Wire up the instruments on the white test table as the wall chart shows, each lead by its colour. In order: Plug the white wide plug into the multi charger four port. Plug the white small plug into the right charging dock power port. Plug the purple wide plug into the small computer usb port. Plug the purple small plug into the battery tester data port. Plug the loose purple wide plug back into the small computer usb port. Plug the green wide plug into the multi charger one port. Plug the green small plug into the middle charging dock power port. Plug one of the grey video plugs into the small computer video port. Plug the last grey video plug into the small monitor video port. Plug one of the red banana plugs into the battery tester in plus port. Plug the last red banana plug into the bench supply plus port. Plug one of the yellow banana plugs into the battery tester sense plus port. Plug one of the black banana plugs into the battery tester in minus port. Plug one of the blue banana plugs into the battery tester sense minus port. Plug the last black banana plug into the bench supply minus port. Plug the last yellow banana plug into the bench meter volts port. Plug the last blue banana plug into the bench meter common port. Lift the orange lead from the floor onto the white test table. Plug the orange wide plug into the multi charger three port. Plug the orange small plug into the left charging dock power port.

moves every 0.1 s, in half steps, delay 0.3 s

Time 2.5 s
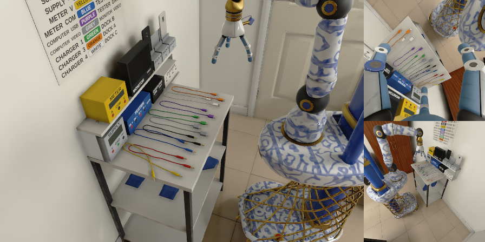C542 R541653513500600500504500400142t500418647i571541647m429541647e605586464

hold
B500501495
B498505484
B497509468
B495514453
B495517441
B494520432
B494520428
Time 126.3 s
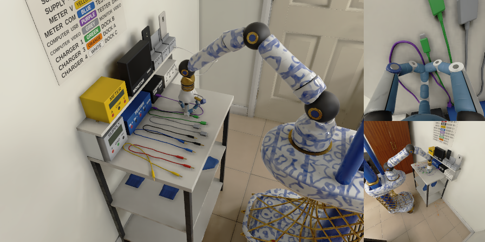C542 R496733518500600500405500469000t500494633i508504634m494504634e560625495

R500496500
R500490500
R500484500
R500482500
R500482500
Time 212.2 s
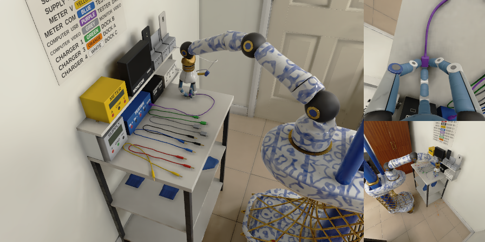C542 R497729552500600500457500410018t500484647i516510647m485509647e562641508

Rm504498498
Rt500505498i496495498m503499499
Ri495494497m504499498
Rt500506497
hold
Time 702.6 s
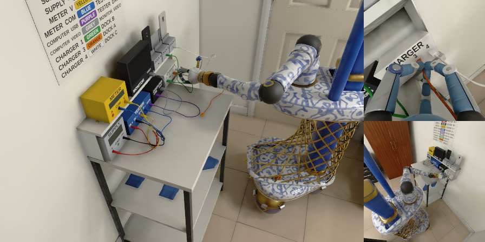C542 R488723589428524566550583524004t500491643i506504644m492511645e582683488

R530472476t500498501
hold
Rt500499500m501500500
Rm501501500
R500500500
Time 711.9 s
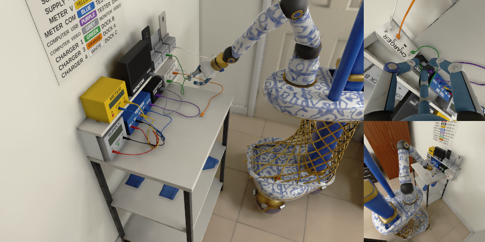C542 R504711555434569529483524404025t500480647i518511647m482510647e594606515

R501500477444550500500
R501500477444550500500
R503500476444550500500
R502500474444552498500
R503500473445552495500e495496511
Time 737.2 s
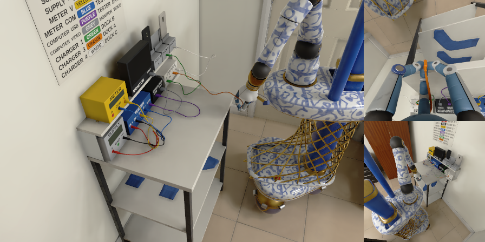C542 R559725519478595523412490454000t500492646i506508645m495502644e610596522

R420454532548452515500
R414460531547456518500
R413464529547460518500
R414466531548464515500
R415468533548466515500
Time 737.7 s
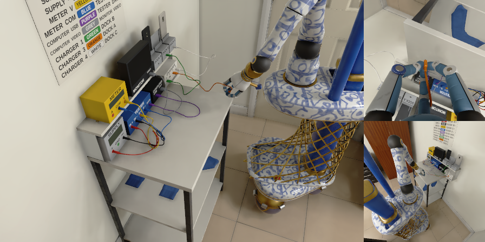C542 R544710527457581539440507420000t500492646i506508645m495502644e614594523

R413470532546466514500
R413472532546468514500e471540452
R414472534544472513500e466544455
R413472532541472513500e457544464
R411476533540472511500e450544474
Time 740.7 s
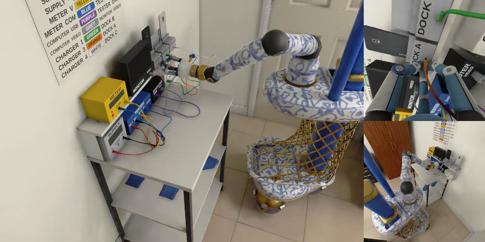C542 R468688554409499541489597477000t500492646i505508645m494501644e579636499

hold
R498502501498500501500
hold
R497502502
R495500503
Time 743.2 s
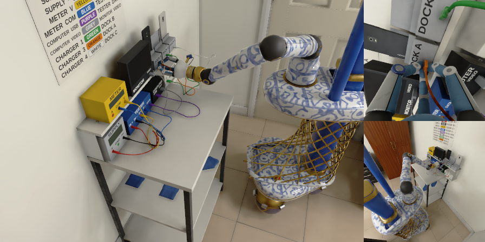C542 R464688555409497542487597479000t500492645i503509644m495500642e577640499

R491500511
R489500512
R488502514
R486502515
Ri478480479m524490481
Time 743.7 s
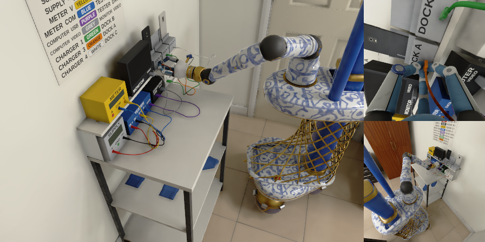C542 R464688555409497542487597479000t500493645i503509644m495500642e577640499

hold
hold
hold
Rt500521487i487482484
Rt500519488i487484485m522491484
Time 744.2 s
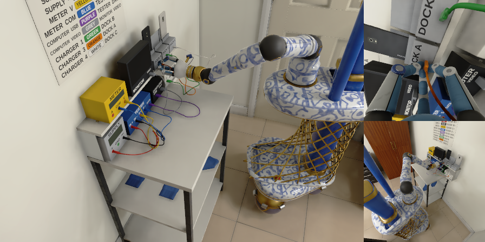C542 R464688555409497542487597479000t500494644i496508640m496499642e577640499

R491502509t500508496i499491497m509498496
R495502506t500496502i509502505m496505504
R498500504t500490502i518501506m491509504
R498498501t500486501i521502504m488511503
R500496503t500485501i517502502
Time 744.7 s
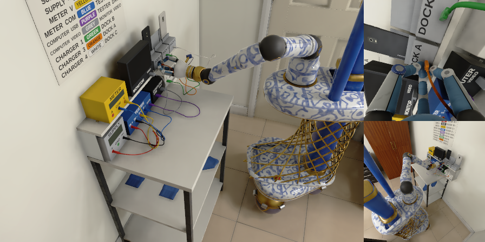C542 R464688555409497542487597479000t500493645i494509640m494499642e577640499

R501498502t500487501i513502501m491508502
R506500501t500492501i506500501m492506502
R512500499t500499500i502499500m493505502
R524500495t500503500i499499500m497502501
R534500493t500504500m501499500
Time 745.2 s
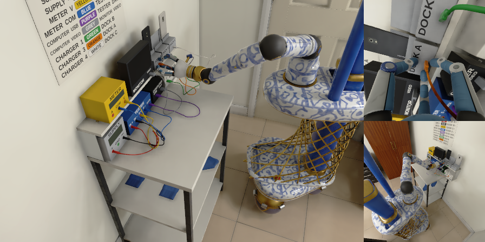C542 R464688555409497542487597479029t500475646i519512646m483510645e577639499

R546498489t500503500m503498500
R555494488
R563490485e542474480
R567484484e548470478
R568478482
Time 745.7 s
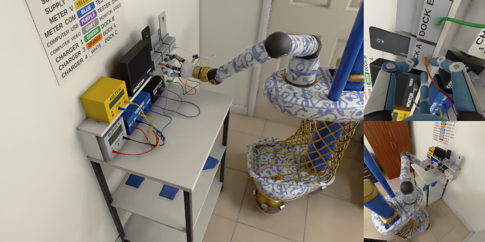C542 R473688553409498542488597479029t500478646i519511646m480512647e581636497

R563472482
R555470484
R544470486
R527478490
R512490496
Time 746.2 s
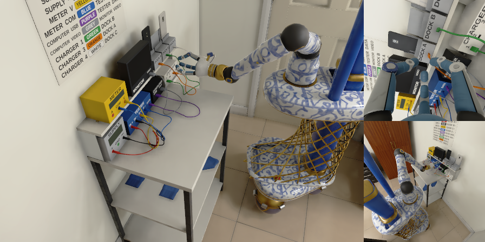C542 R490683549409498542488597479028t500478646i519511646m481511647e594627493

R502498499
hold
Rt500499500i501501500m499500500
R504498499499500498500t500493500i506504500m494503500
R513494498498500497500t500492500i507504500m493504500
R529486496495500489500
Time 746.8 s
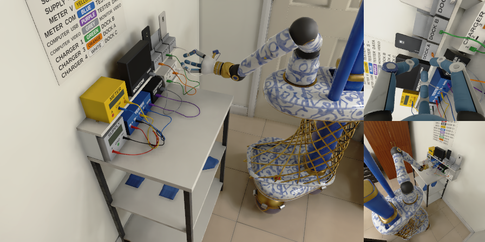C542 R495679547409497542488597479028t500478646i519511646m481511647e600621493

R543478494489500478500e562428539
R553472495486500470500
R555470495487500468500
R552468498487500468500
R550466499487500468500
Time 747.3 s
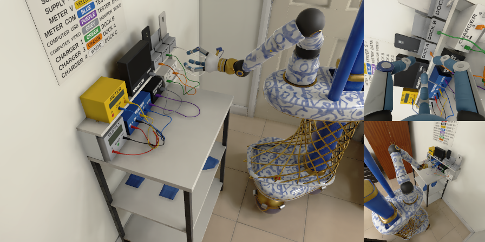C542 R500676546409507542496597475043t500470646i526515646m474515647e607612497

R545468498486500470500
R538472498490500475500
R526478499493500483500
R516484498
R508490501499502498500
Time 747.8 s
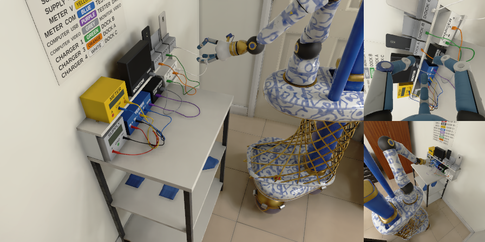C542 R513669545415534540520592466044t500470646i526515646m474515647e628592521

hold
hold
hold
hold
hold
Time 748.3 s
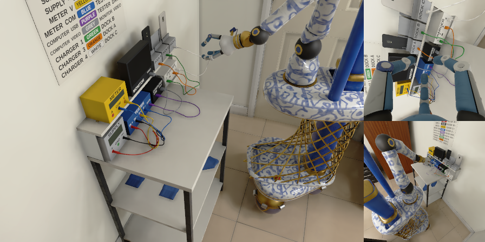C542 R519666545419544538530587461044t500470646i526515646m474515647e633589531

R500500500
hold
hold
hold
hold
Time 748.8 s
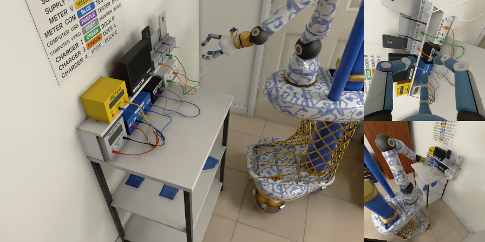C542 R519666545419544538530587461044t500470646i526515646m474515647e633589531

hold
hold
hold
hold
hold
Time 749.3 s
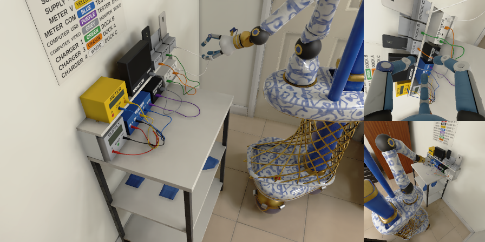C542 R519666545419544538530587462044t500470646i526515646m474515647e633589531

done
